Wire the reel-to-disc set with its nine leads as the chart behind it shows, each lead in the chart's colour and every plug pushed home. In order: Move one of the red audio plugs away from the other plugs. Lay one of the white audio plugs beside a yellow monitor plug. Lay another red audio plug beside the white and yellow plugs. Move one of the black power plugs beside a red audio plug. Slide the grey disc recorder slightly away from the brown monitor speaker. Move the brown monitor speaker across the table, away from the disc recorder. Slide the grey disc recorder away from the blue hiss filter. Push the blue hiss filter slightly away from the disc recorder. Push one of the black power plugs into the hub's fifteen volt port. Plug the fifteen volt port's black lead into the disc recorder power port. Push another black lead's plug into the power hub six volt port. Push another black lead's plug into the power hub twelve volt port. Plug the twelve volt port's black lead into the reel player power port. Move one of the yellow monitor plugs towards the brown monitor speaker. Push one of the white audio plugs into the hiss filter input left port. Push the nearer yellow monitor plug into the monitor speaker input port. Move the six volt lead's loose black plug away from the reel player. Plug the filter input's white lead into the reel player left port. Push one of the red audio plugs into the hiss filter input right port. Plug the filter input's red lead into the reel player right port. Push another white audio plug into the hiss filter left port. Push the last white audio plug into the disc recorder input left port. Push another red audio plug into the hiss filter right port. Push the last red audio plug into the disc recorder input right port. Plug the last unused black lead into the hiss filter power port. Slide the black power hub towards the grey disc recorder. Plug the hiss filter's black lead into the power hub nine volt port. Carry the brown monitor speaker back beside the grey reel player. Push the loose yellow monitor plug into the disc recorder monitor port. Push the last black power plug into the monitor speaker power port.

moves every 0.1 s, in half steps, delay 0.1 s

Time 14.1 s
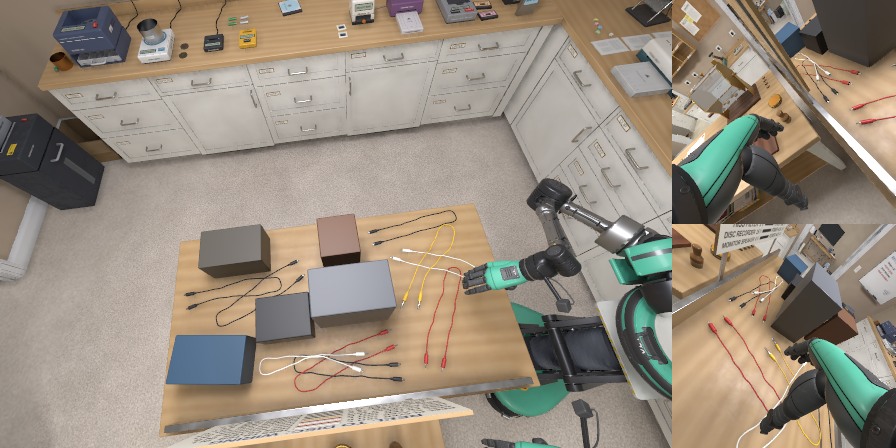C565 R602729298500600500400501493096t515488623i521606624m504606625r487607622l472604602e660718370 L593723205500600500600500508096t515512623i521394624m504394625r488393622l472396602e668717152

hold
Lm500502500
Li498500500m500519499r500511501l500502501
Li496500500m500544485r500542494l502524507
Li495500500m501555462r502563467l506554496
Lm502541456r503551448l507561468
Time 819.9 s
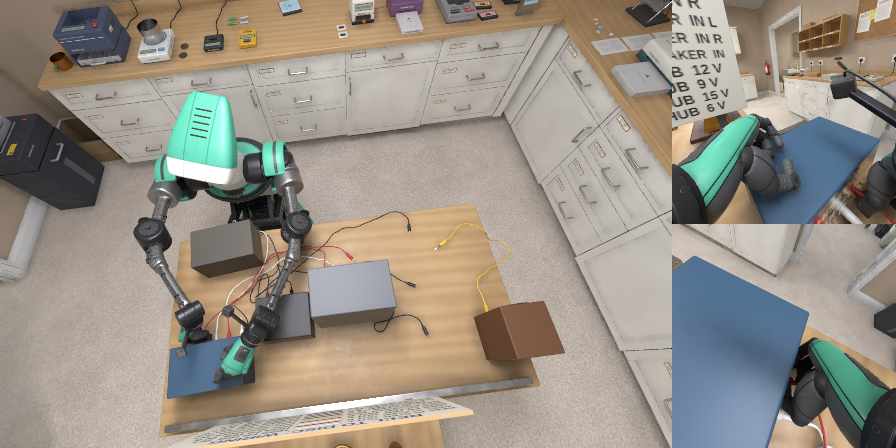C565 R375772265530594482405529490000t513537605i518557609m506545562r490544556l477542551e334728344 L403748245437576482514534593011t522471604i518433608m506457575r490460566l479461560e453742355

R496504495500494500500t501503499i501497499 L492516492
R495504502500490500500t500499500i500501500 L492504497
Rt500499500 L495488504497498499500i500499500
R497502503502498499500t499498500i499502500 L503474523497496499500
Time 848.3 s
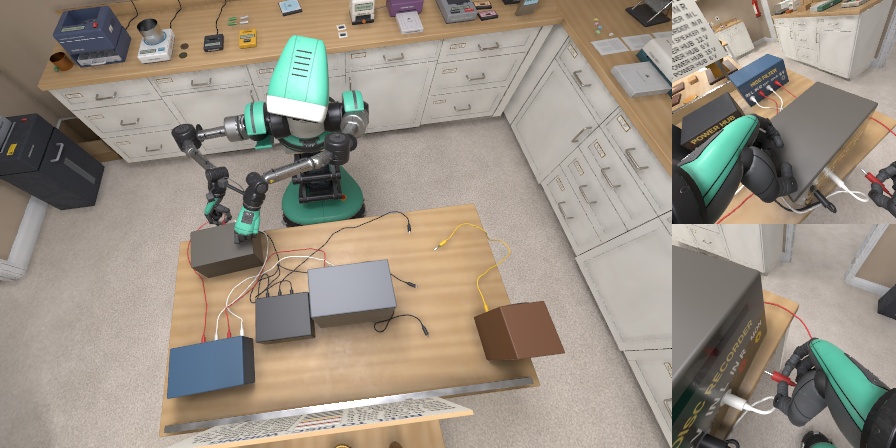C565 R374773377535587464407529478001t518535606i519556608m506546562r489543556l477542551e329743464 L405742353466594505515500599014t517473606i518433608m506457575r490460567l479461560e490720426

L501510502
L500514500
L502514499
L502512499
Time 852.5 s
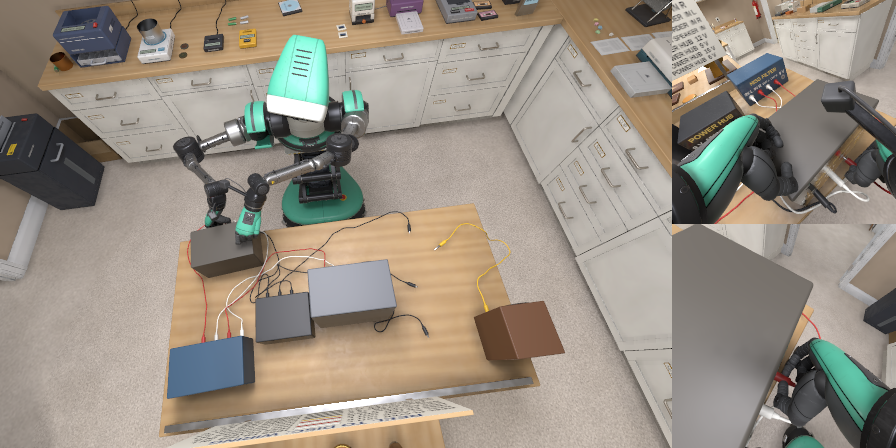C565 R377772368533593482407529479001t518535606i519556608m506546562r489543556l478542551e335743447 L405745353466594505515501599013t518473605i518433607m506457573r490460565l478461559e492721425

Lm500500497r500500497
Lm500500497r500500497l501499497
Lt499496500i500502500m500500497r500500497
R501500497t502521487i505479483 Lt499498501i500500501m500500497r500500497l501500498
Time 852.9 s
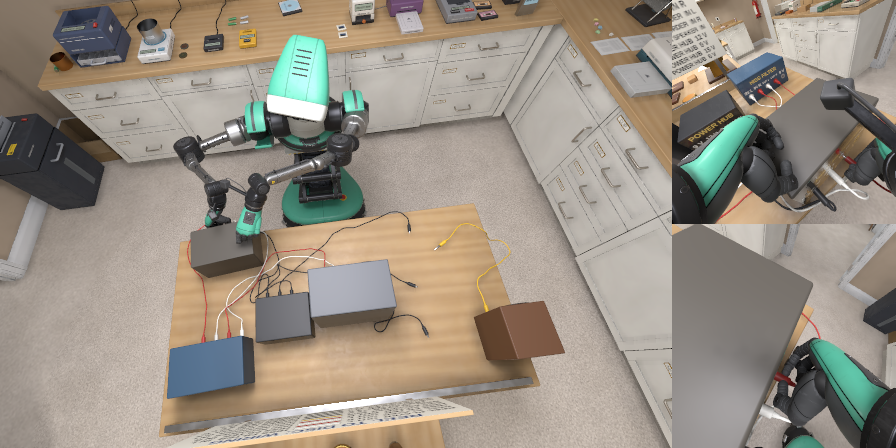C565 R377772368533593482407529479001t518535606i519556608m506546562r489543556l478542551e335744447 L405745353466594505515500599009t519471604i518437605m506457570r490460562l479460556e492721425

R502500495502500499500t502523485i505477481 L500518496t499499501i500498501m500500497r500500497l500500498
R502500490 L500520496t498501502i499498502m500500497r500499498
R503500488500502500500 L498522495t498502502i499497502m500499499l500499499
R504502485500504500500 L498522495m500500501r500499501l500500501
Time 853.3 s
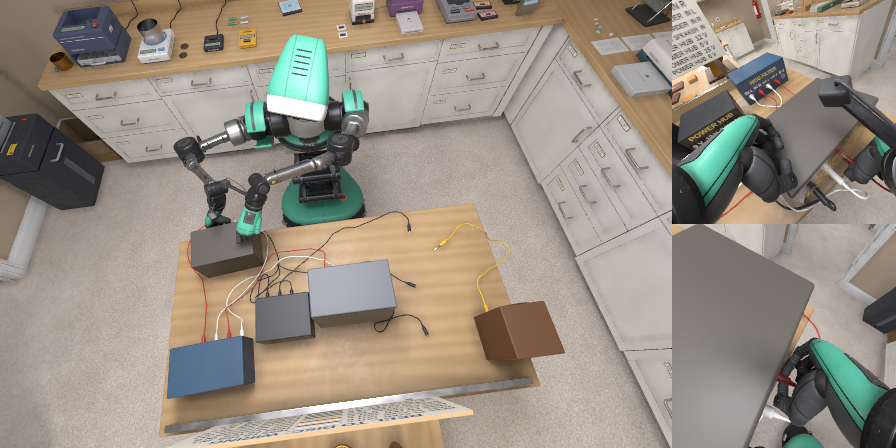C565 R377772368533593482407529480001t517535606i519556608m506546562r489543556l478542551e335743446 L405745353466594505515501599008t519469604i518437605m506457566r490460559l479460554e492721425

R505502482500506500500 Lm500500503r500499502l500500502
R506502480 L498524496t499503502m500500503r500500503
R506502478499504498500 Li499496502m500500503l500500502
R507504475499504498500 L498524495r500500502
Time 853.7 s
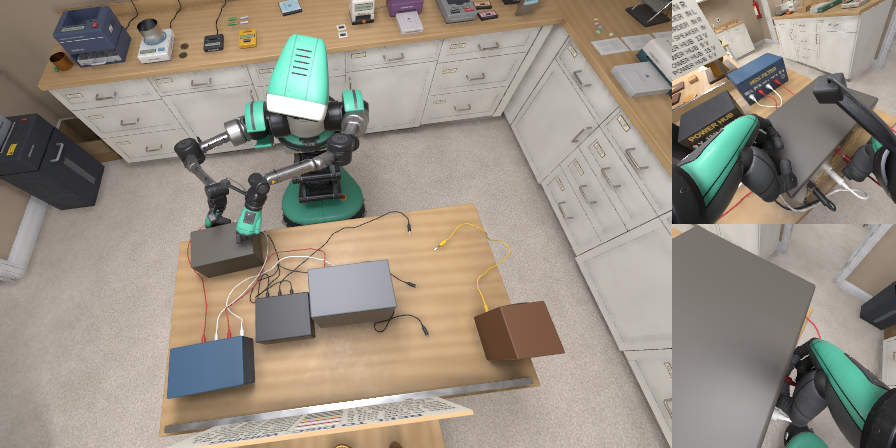C565 R378772366532593481406529483000t515536606i519556608m506546562r489543556l478542551e336744444 L405745353466594504515501599008t519469604i518437605m506456569r490459562l478460555e492722425

R508504479500504500500 L498524495m500500502l501500502
Rt506523484i505477482
Lr500501501
L498526495m500500501
Ll500501501
hold
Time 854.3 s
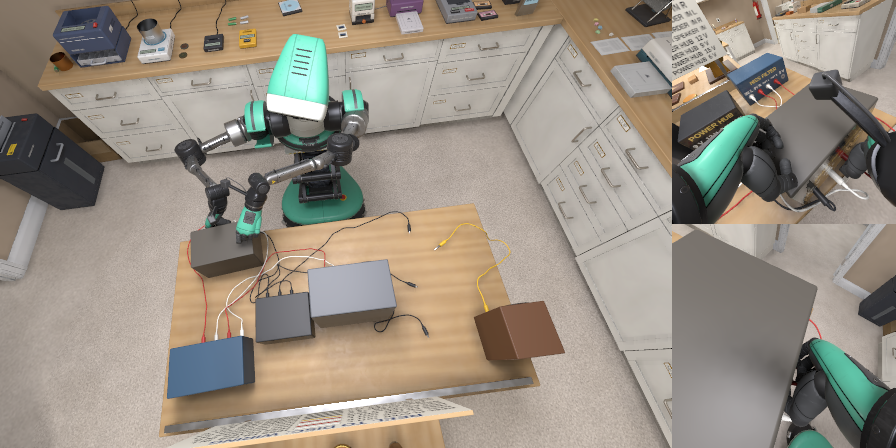C565 R378772365532593480405529486000t514536606i519557609m506546562r489543556l478542551e337744443 L405745354466594504515501599008t519469603i518436605m506457572r491460564l479460558e493722425

R504504489500496500500t503512493i502487492 L499520494t499504503m500500501r499500501
R501502497500492500500t500499500i500499500 L499512494t499505503i499496503
R501502502500490500500i500501500 L500498496t498506503i499495503m500500502r500500502l500500501
R501502502t500498500i498501500 L505478498i499494503
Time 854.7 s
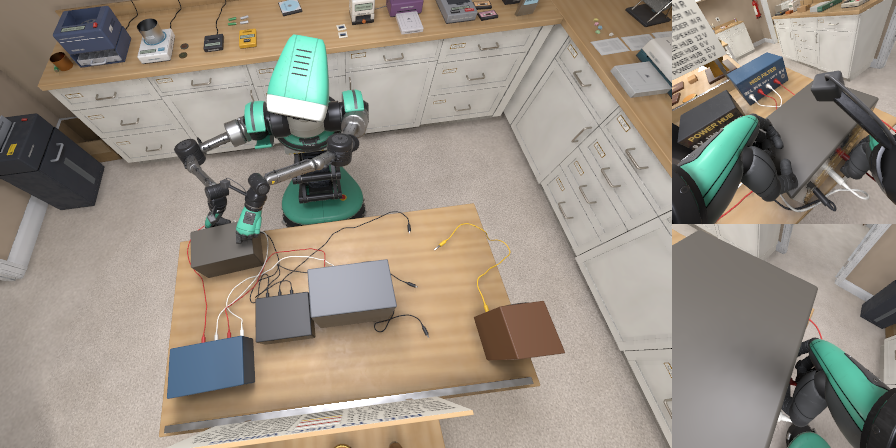C565 R378772365532593480406529483001t515535606i520558609m506546562r489543556l478542551e337744443 L405745353466594505515500599009t519471604i518436605m506457573r490460565l479461558e492722425

R502500504t499498500i499501500 L522462510500496500500t498505502i499494502l500500501
R500494509t499497500i499502499 L543452529499494503500t500502501i500498501e560466498
R500484520t500491501i498509499m500499504r500498503l500499503 L565460544501490502500e593458503
R501474528t502491502i498511498m500499506r500499503 L582468552501488502500i500501500
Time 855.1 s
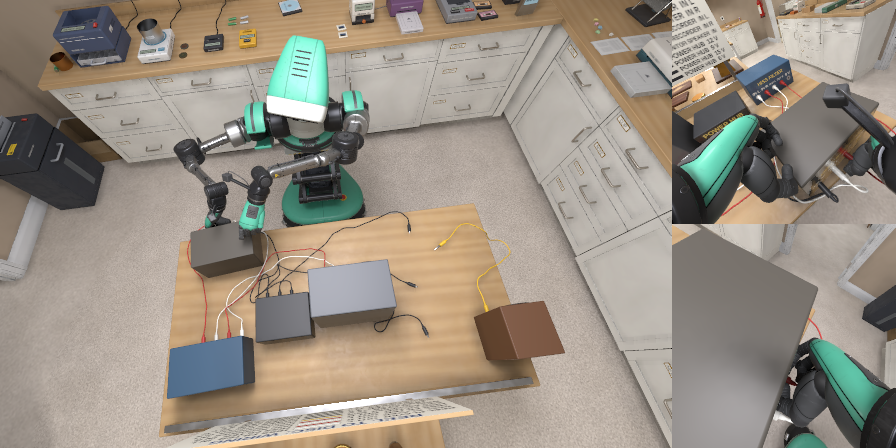C565 R378771367533593481406529481006t514532605i518560609m506546562r489543556l478542551e336744445 L411737356465594504512501599018t517476607i517430608m506457574r490460566l479461560e498718425

R512472532500496500500t503495501i499507500m500499506r500498506l501498506 L590478557501488502500
R532472534498490501500i500501500m500500506r500499503l501500504 L593488558503488501500
R557478530493486503500m500500506 L594496559503486501500e603484525
R580488524488488507500m500499505r500500502l500500502 L594498559503486501500e600486533
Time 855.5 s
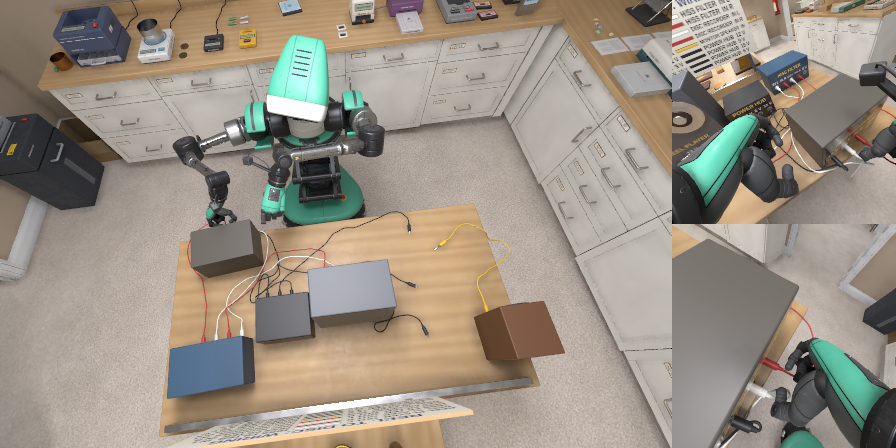C565 R382765373533593481407528476016t517526607i517568608m506544570r490541562l478540557e335742447 L429733368463593500502501600017t517476607i517431608m506457574r490460566l479461560e520712427

R595496517482490510500 L594500559502488499500
R601502512479492511500 L594500559502488499500
R600506509477494512500r500500502l501500501e542492440 L592500560503488501500
R597506508477494512500e546480441 L592498560501488502500
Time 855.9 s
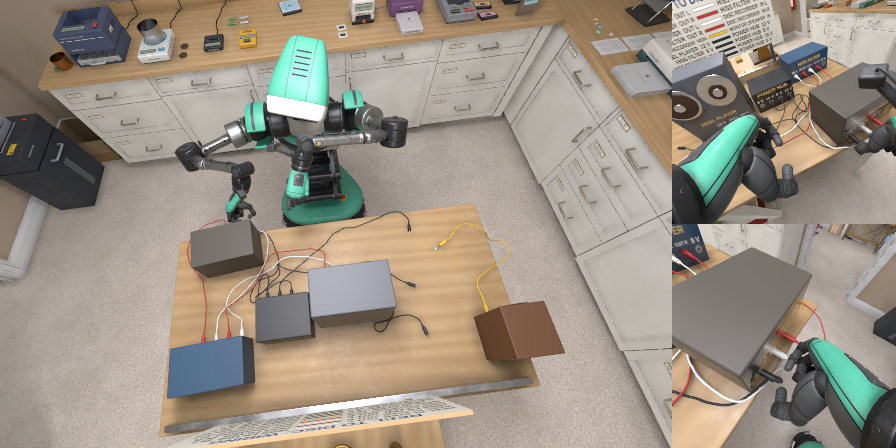C565 R404765377527591469407516466015t517526607i517568608m506543574r490541564l478540558e342742436 L450733382462592496492500600017t517476607i517431608m506457574r490460566l479461560e545711437

R584504507480494509500e543466453 L594498559501486502500
R560504507485496506500r500499501l500499501e534468468 L594500559502486499500
R535500504491498504500e521476482 L591500558502488499500
L589500559502488499500
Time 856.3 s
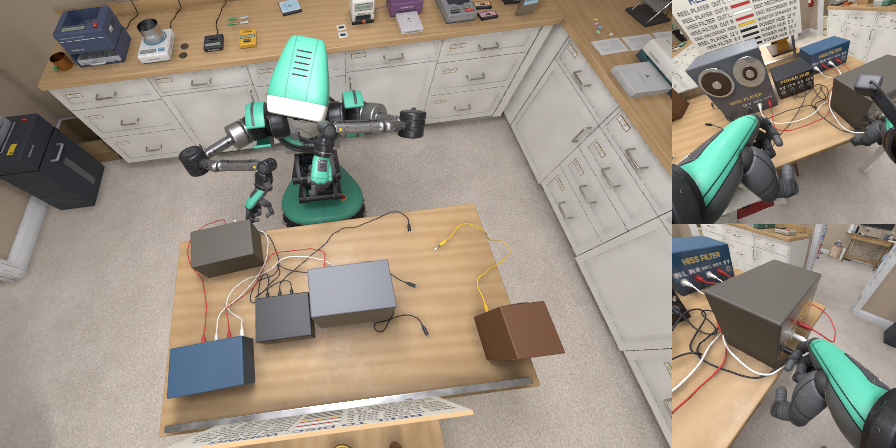C565 R416765377523589460408507462015t517526607i517568608m506543574r490540565l478539559e348737429 L467733393461592493483501599017t517476607i517431608m506457574r490460566l479461560e558713446

Rr500500501 L592500560503486501500
L591498558501486502500
L591500558501488502500
R500500500 L592500560502488499500
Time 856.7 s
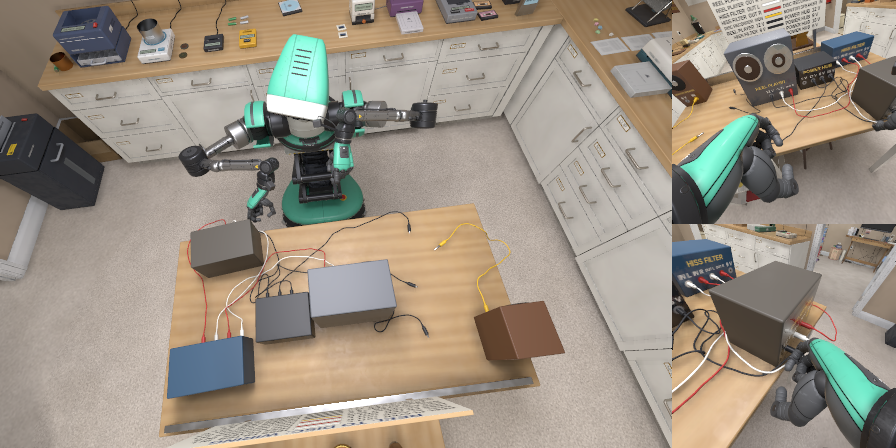C565 R417765377523588459408506462015t517526607i517568608m506543574r490540566l478539560e350735428 L488733407460591488473500596017t517476607i517431608m506457574r490460566l479461560e575721466

L592498560502486499500
L591498558500486500500
L591498558501488502500
L591498558501488502500
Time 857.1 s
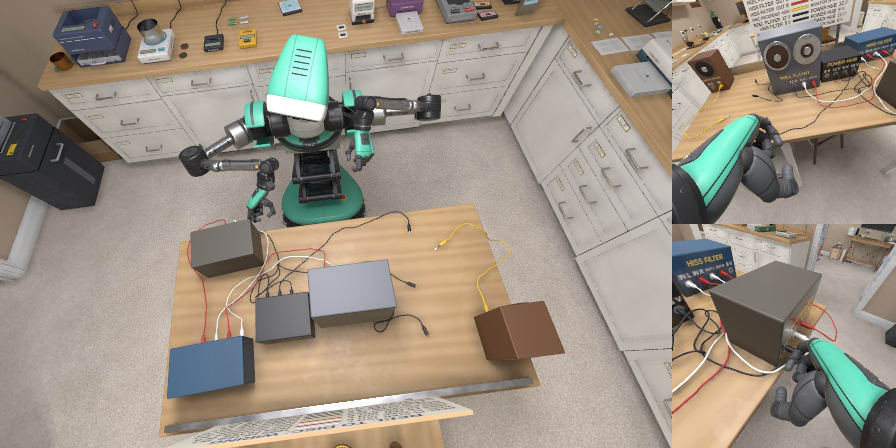C565 R417765377523588459408506462015t517526607i517568608m506543574r490540566l478539560e350735428 L505733417460590484464501593017t517476607i517431608m506457574r490460566l479461560e581729481

L591498558501486502500
L591498558502486499500e500564590
L591498558502488499500e491564580
L591498558501488502500e483564582
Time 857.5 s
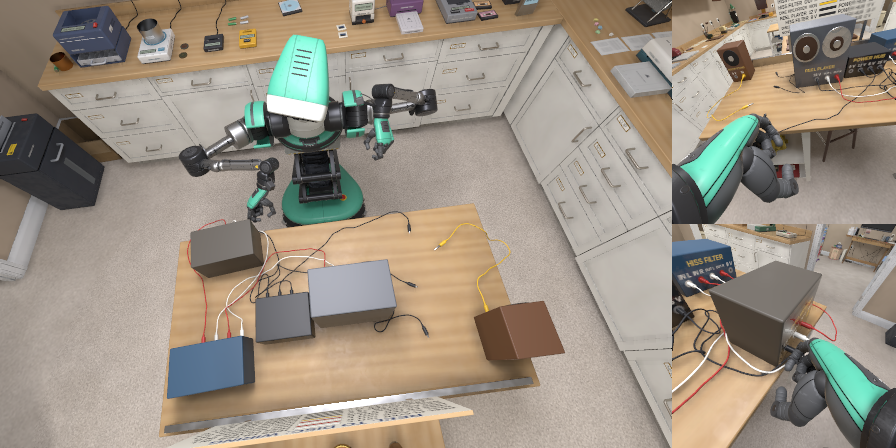C565 R417766378523588459408506462015t517526607i517568608m506543574r490540566l478539560e350736428 L526732431461590480455500589017t517476607i517431608m506457574r490460566l479461560e582746506

L591496558501488502500e476556580
L592496560500486500500e469546579
L592498560500486500500e464540573
L591498558501488502500e459534577
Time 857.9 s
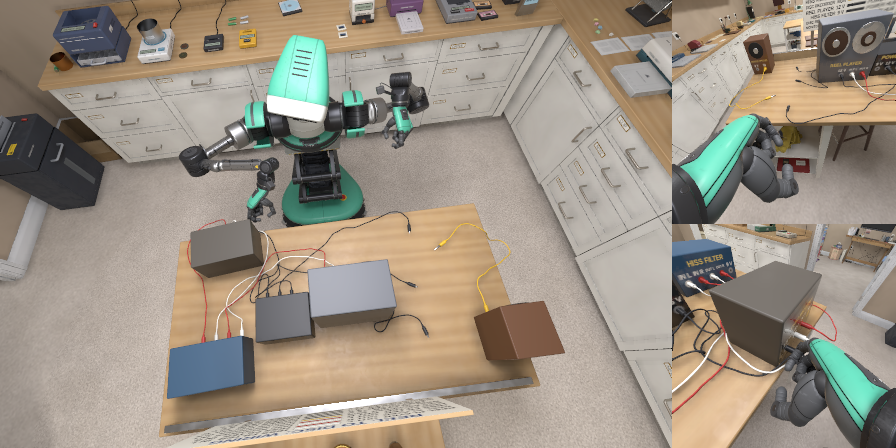C565 R417765378523588459408506462015t517526607i517568608m506543574r490540566l478539560e350736428 L543732442461589476447500585017t517476607i517431608m506457574r490460566l479461560e578755519

L588506555501488502500e456532569
L583518555500488500500e445524574
L578534553498486501500
L574546549498486501500
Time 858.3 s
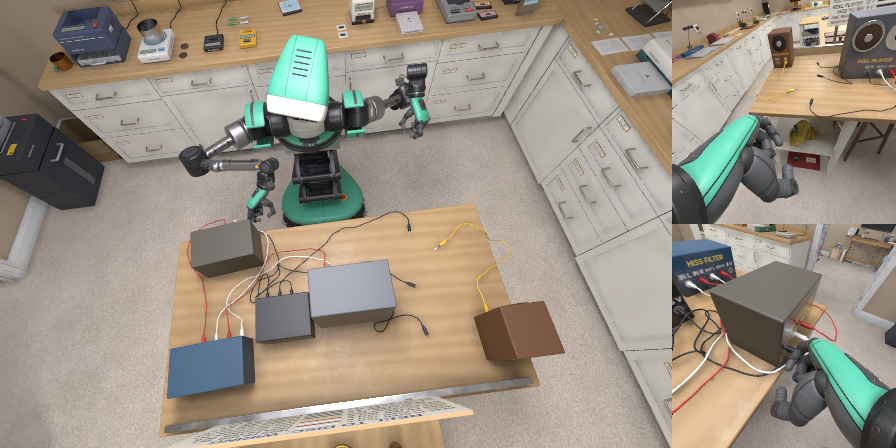C565 R417765377523588459408506462015t517526607i517568608m506543574r490540566l478539560e350736428 L561735454462588472440500580017t517476607i517431608m506457574r490460566l479461560e568761534

L561546539500488500500
L545536528500492500500
R500500500 L527520517
L510508507
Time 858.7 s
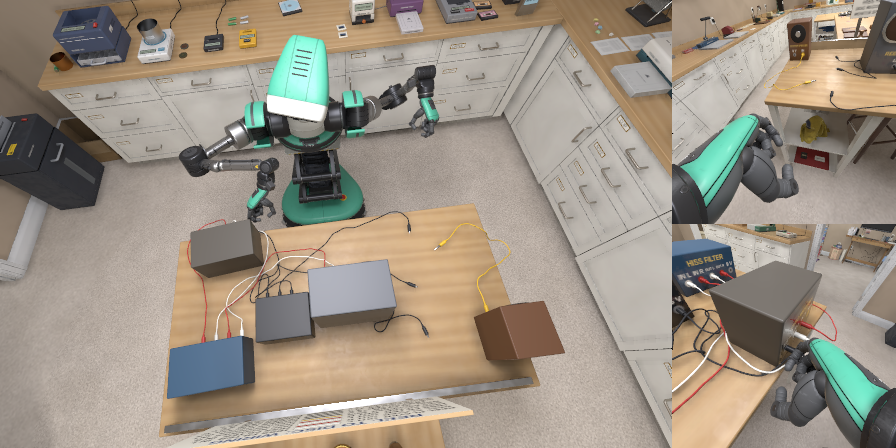C565 R417765377523588459408506462015t517526607i517568608m506543574r490540566l478539560e350736428 L573744462464588469434500575017t517476607i517431608m506457574r490460566l479461560e558769543

hold
hold
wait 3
R499498503
hold
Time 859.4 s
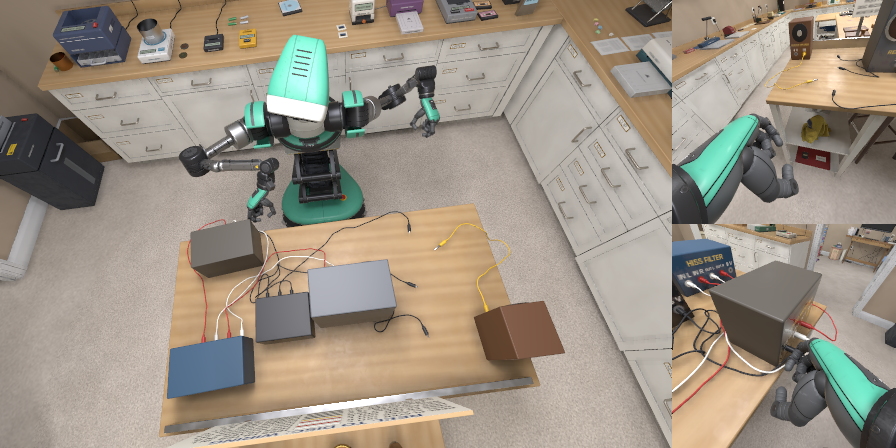C565 R417765377523588459408506462015t517526607i517568608m506543574r490540566l478539560e350736428 L573744462464588469434500575017t517476607i517431608m506457574r490460566l479461560e557770543

hold
R500500500
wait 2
B502504500
B505510500
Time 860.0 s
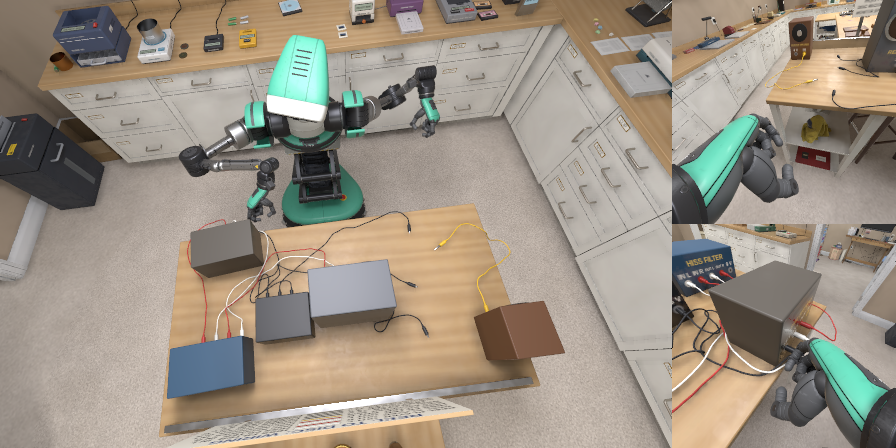C565 R417765378523588459408506462015t517526607i517568608m506543574r490540566l478539560e350736428 L573744462464588469434500575017t517476607i517431608m506457574r490460566l479461560e557770543

B508518500
B511526500
B515534500
B518540500
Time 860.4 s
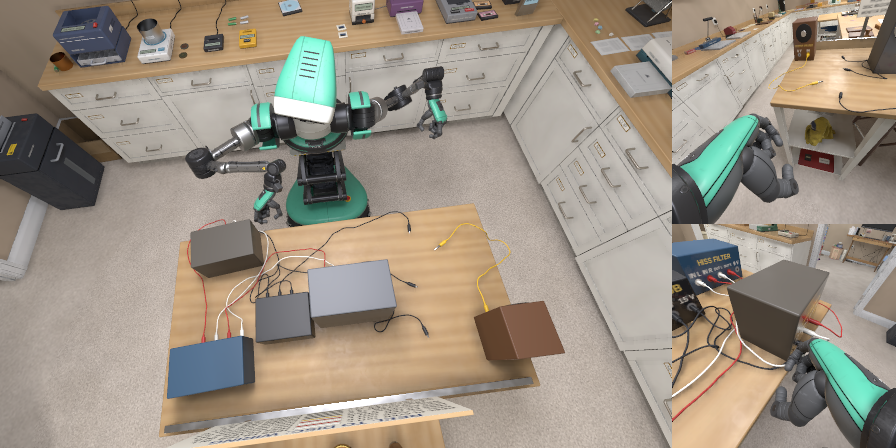C565 R426765375523588459408506462015t517526607i517568608m506543574r490540566l478539560e357736426 L582744459464588469434500575017t517476607i517431608m506457574r490460566l479461560e564770541

B521545500
B524551500
B526556500
B527560500
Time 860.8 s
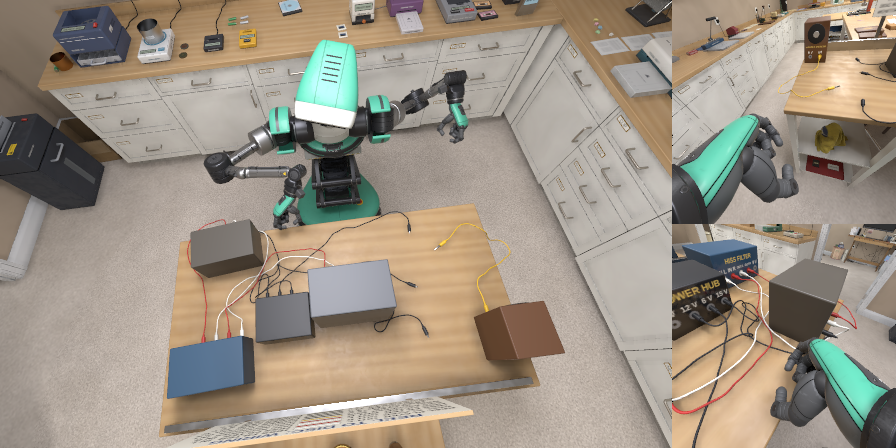C565 R446765368523588459408506462015t517526607i517568608m506543574r490540566l478539560e376736419 L603744452464588469434500575017t517476607i517431608m506457574r490460566l479461560e583770534

B528563500
B530566500
B531567500
L502500499 B531567500
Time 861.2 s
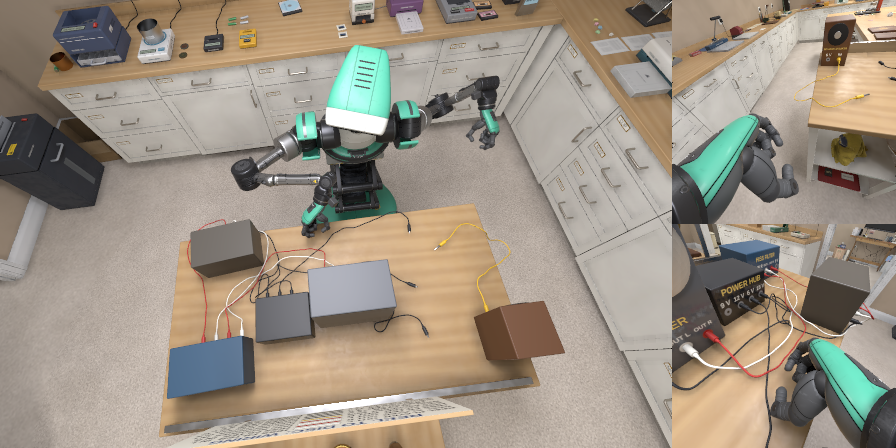C565 R474765359523588459408506462015t517526607i517568608m506543574r490540566l478539560e403736410 L631744443464588469434500575017t517476607i517431608m506457574r490460566l479461560e610770525

B530567500
B529565500
B528563500
B527559500
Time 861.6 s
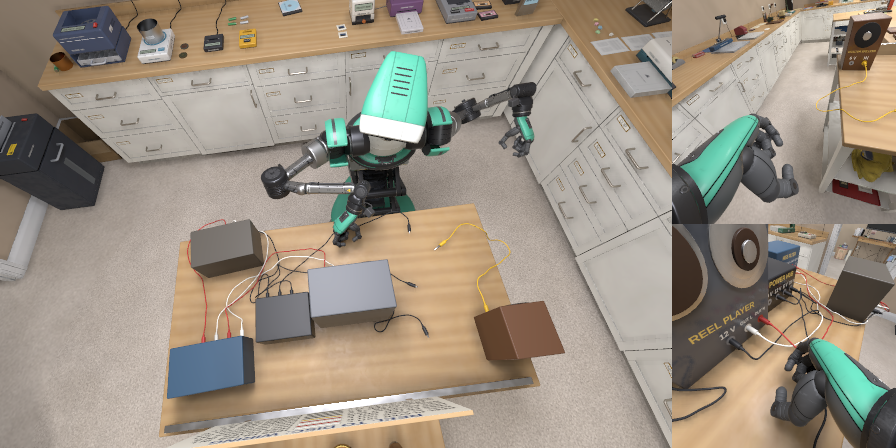C565 R503765349523588459408506462015t517526607i517568608m506543574r490540566l478539560e432736401 L660744434464588469434500575017t517476607i517431608m506457574r490460566l479461560e639770516

B525555500
B523550500
B520545500
B517538500
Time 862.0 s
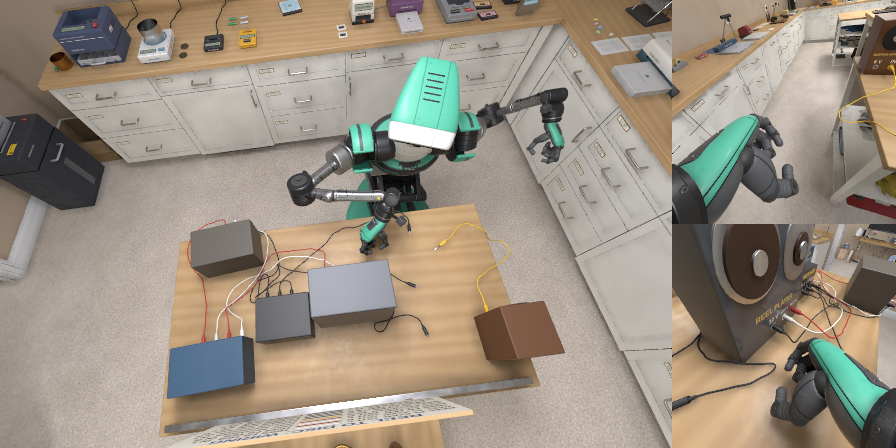C565 R527765342523588459408506462015t517526607i517568608m506543574r490540566l478539560e457736393 L683744426464588469434500575017t517476607i517431608m506457574r490460566l479461560e664770508

B514531500
B511524500
B508517500
B504509500
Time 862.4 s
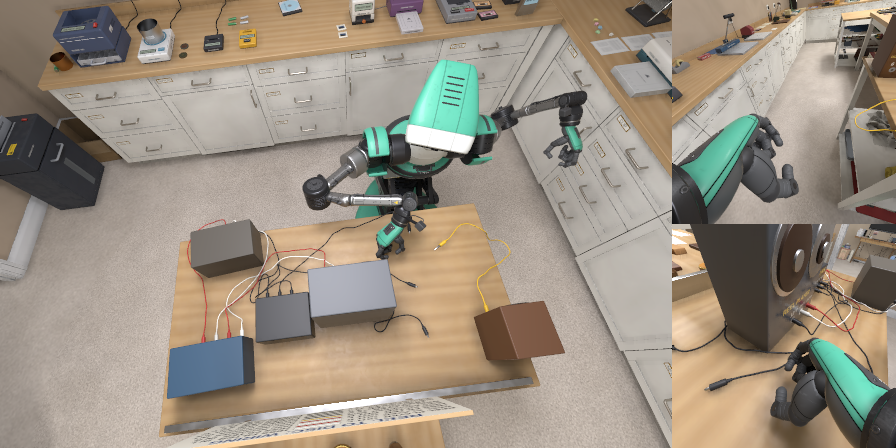C565 R540765337523588459408506462015t517526607i517568608m506543574r490540566l478539560e471736388 L696744422464588469434500575017t517476607i517431608m506457574r490460566l479461560e678770503

hold
hold
hold
hold
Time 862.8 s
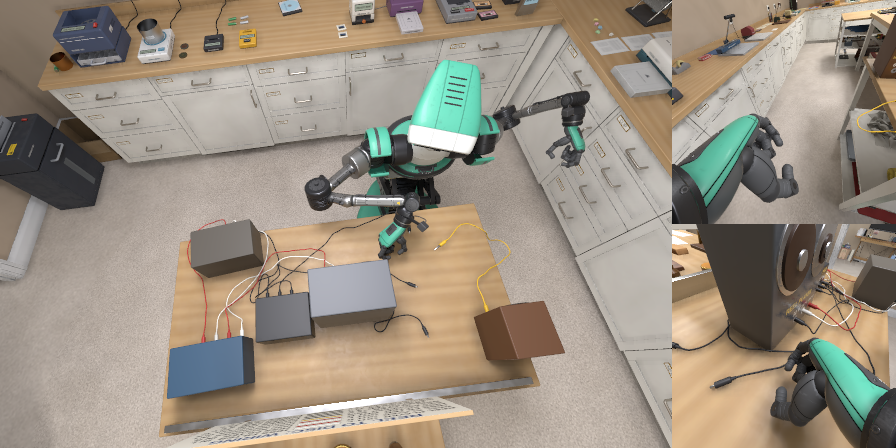C565 R540765337523588459408506462015t517526607i517568608m506543574r490540566l478539560e473736387 L697744422464588469434500575017t517476607i517431608m506457574r490460566l479461560e680770503

R504500498
R510500489500502500500e509490492
R520502476e523478483
R537506455498504501500e540484467
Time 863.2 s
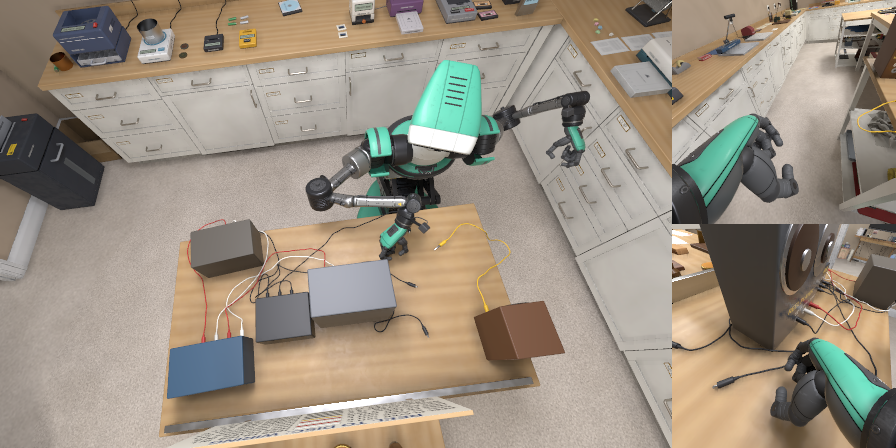C565 R542766336523588459407506463015t517526607i517568608m506543574r490540566l478539560e474735387 L697744422464588469434500575017t517476607i517431608m506457574r490460566l479461560e680770503

R551508438496508502500e564490452
R560512428496508502500e575498447
R563510424496508502500e578494453
R552512420
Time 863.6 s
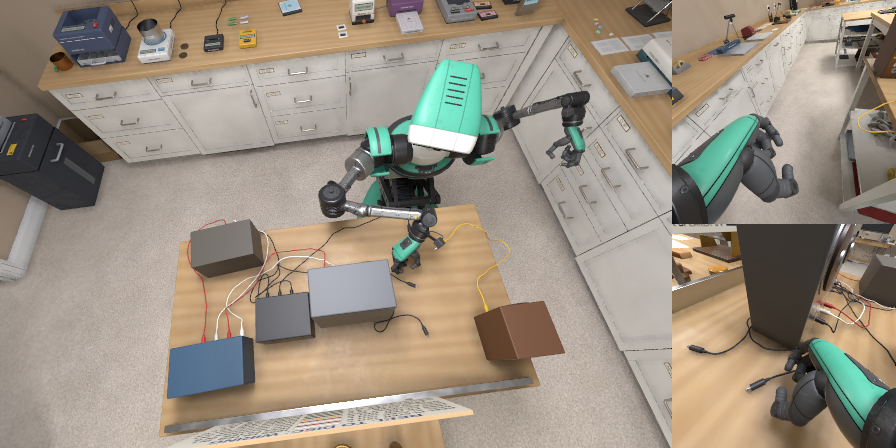C565 R553767322519588456406505467015t517526607i517568608m506543574r490540566l478539560e486732378 L697744421464588469434500575017t517476607i517431608m506457574r490460566l479461560e680770503

R538504413498502501500
R521504408498498501500
R509502402499496503500
R502502399499494503500e542498486
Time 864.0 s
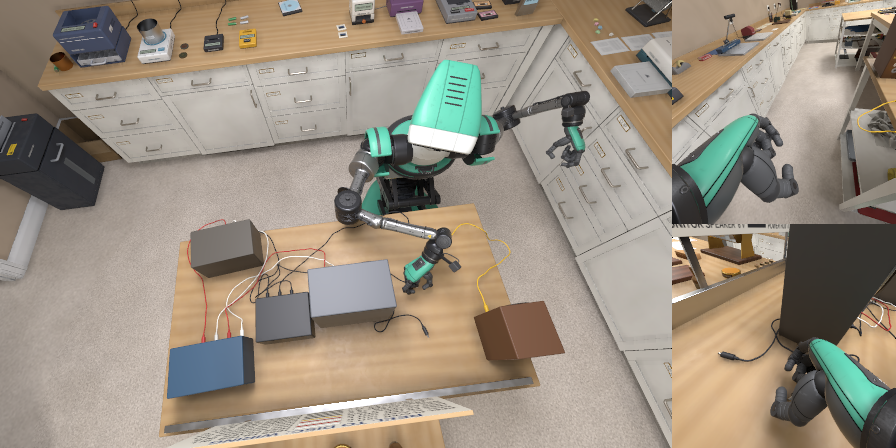C565 R560769304518588456405503468015t517526607i517568608m506543574r490540566l478539560e499733371 L697744421464588469434500575017t517476607i517431608m506457574r490460566l479461560e680770503

R502502401498494501500e545498487
R502506410498494501500e544502490
R502512425498494501500e543516488
R502514449e531520491
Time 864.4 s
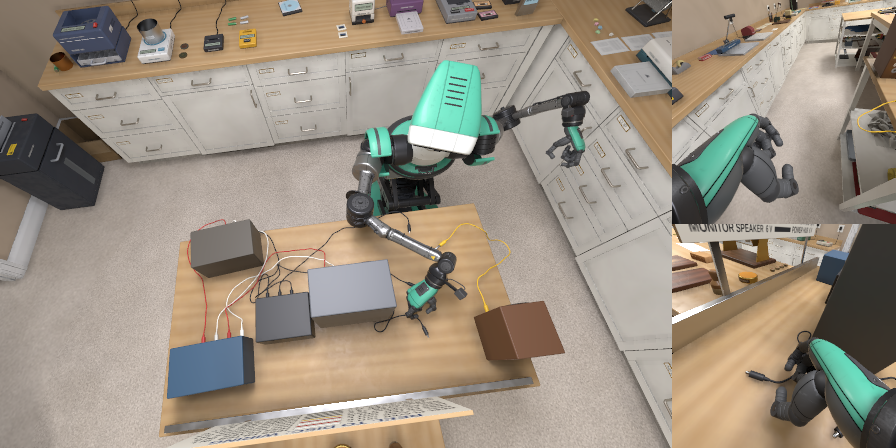C565 R561770284518589457407502464015t517526607i517568608m506543574r490540566l478539560e509733368 L697744421464588469434500575017t517476607i517431608m506457574r490460566l479461560e680770502

R501516473
R501508488
hold
R500500500500500500500
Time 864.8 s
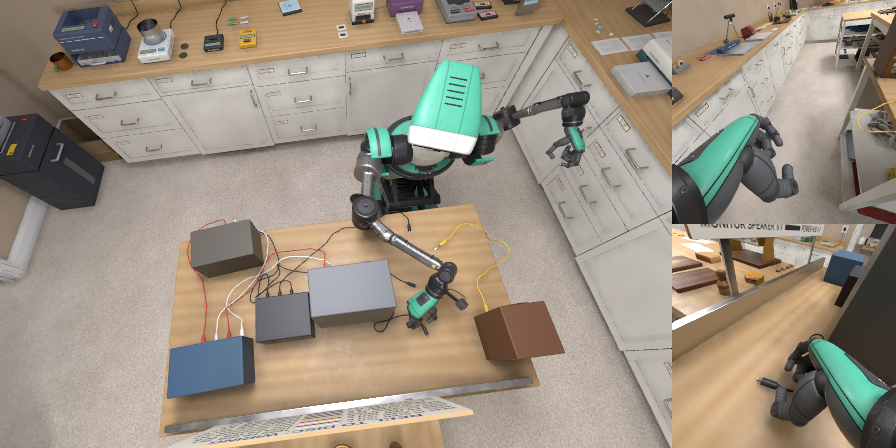C565 R561773279519588457407502463015t517526607i517568608m506543574r490540566l478539560e514736367 L697744421464588469434500575017t517476607i517431608m506457574r490460566l479461560e680770502

hold
hold
R501506497
R503512492500498500500
R505522487
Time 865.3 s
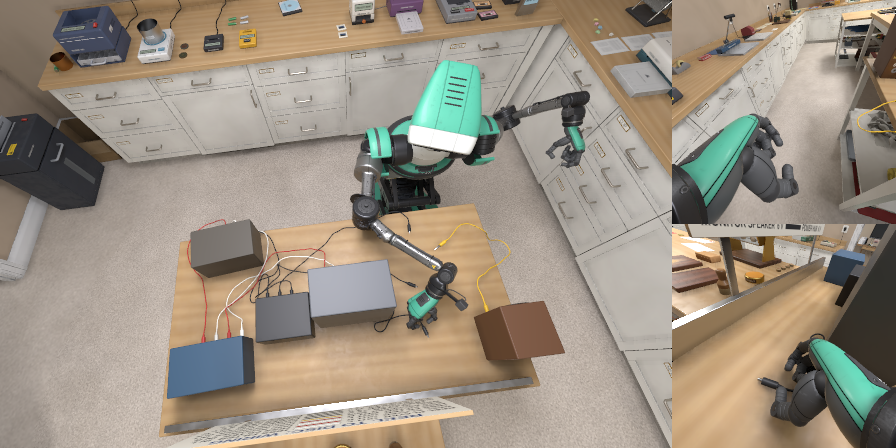C565 R561774278519588457407502463015t517526607i517568608m506543574r490540566l478539560e514736367 L697744421464588469434500575017t517476607i517431608m506457574r490460566l479461560e680770503

R506526484
R507528486
R505524491
R502518495
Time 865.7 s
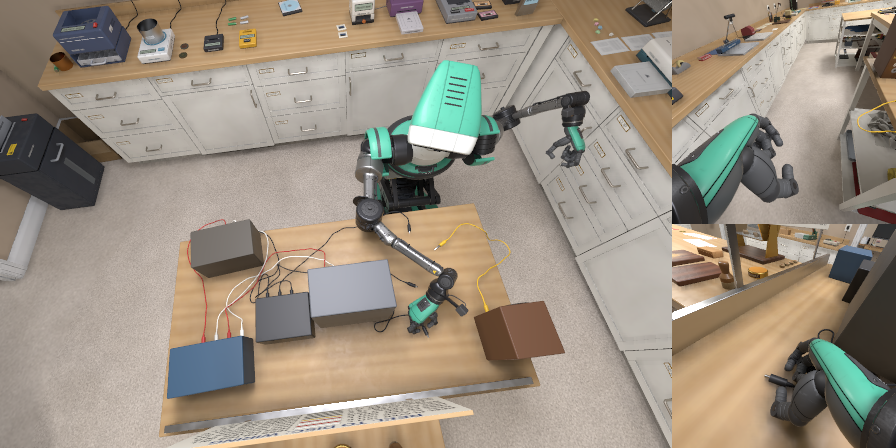C565 R563779275519588457407502463015t517526607i517568608m506543574r490540566l478539560e517739366 L697744421464588469434500575017t517476607i517431608m506457574r490460566l479461560e680770503

R499510498
R500506500
hold
hold
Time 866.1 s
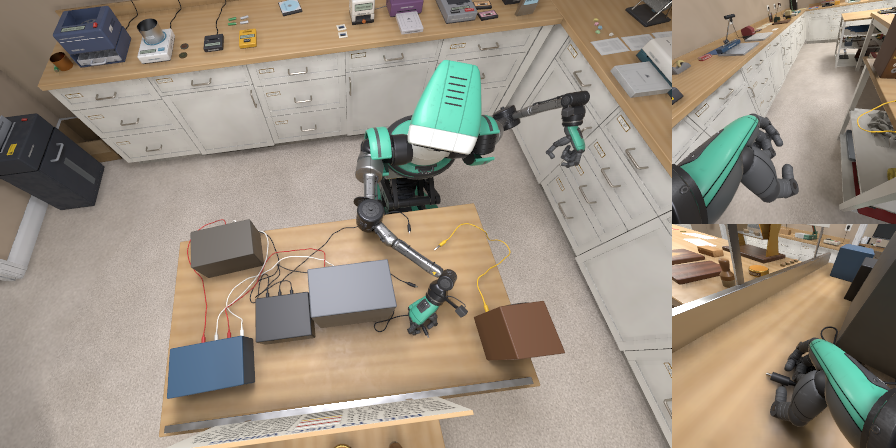C565 R563780275519588457407502463015t517526606i518568607m506543574r490540566l478539560e518740366 L697744422464588469434500575017t517476607i517431608m506457574r490460566l479461560e680770503

R500502500t500505500i500495500
R500498500
hold
Ri500495500
Rt500501500
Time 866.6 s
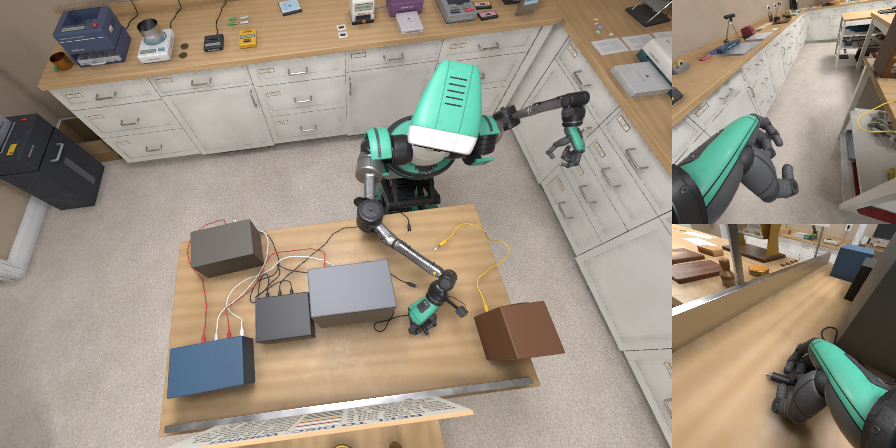C565 R563780275519588457407502463007t517531607i518562608m506543574r490540566l478539560e518740366 L697744421464588469434500575017t517476607i517431608m506457574r490460566l479461560e680770502

Rt501502500i501495500
Rt501503500i501495500
Rt500504500i500495500
R500494500t500500499i500499500
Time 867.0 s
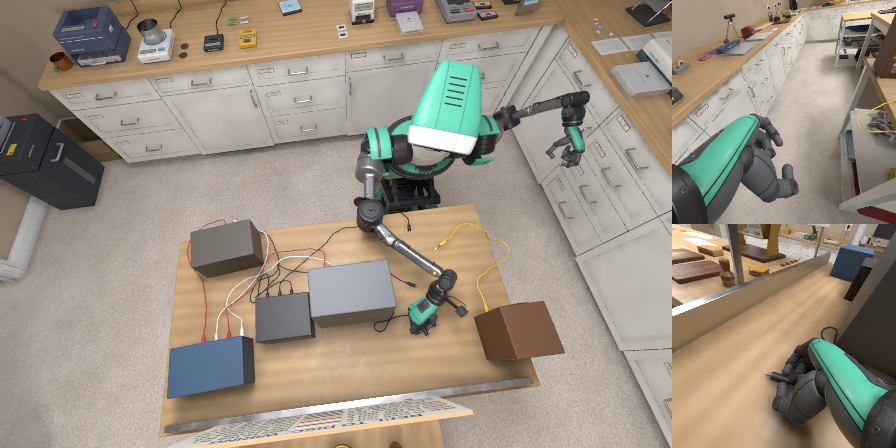C565 R563780275519588457407502463003t518533607i519557608m506543574r490540566l478539560e518740366 L697744421464588469434500575017t517476607i517431608m506457574r490460566l479461560e680770503

R500488500t501510495i502491495m500500499r500500498l501500499
R500476500498498501500t502520488i504482487m500500497r500500497l501500497
R501466502497498499500t503525484i505478483
R503450503489494496500m500500497r500500497l501500497
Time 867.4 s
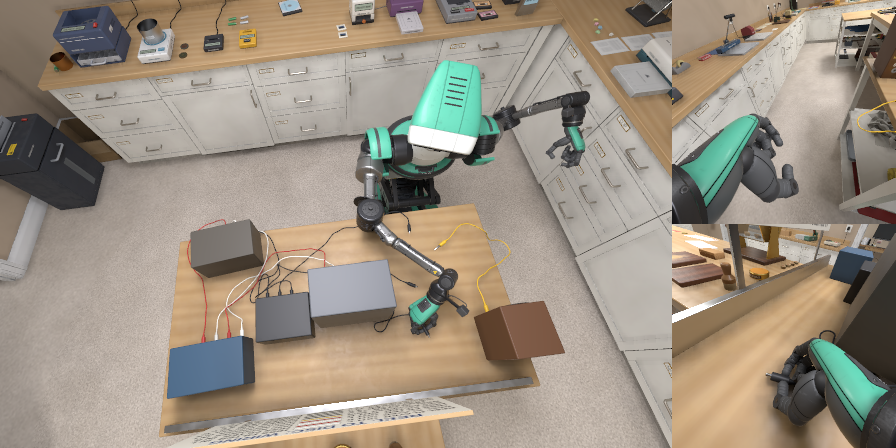C565 R563777275519588457408501462000t518534606i519556608m506543572r490540564l479539558e518739366 L697744421464588469434500575017t517476607i517431608m506457574r490460566l479461560e680770502

R509436505482490493500t503523485i505478484m500500497r500500497l501501497e466474508
R511426506475488489500t502519488i504481487m500500497e458474510
R514418507472486486500t501514492i503485491m500500497r500500497l500500498e455476511
R514418507471484484500t501511494i502488493m500500497l500500498e453484512
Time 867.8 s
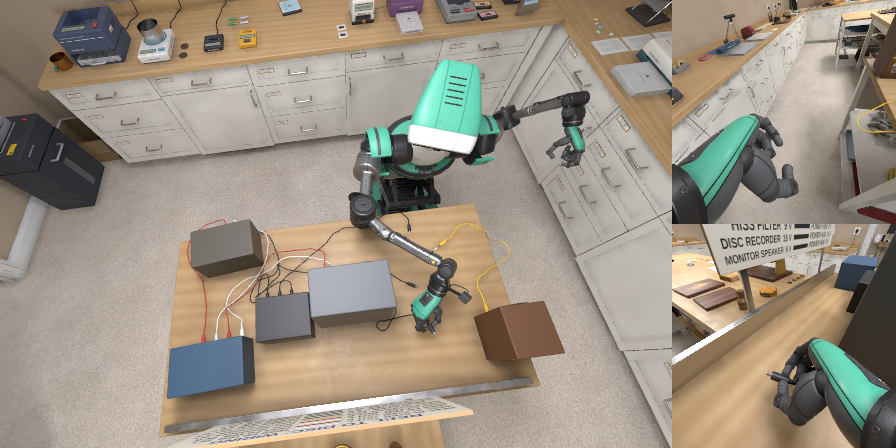C565 R565763275528580447410501455000t518535606i519557608m507543568r490540561l479540555e512734368 L697744422464588469434500575017t517476607i517431608m506457574r490460566l479461560e680770503

R512412508470484482500i502488492m500500497r500501497l500500498e451484517
R507414512470484482500t501513492i500486491m500500497r500501497l500501498e453488516
R505412515470482481500t503512493i496489493m500500497e450486520
R501414517471482480500t504513492i497488492m500501498r500501498l500501499
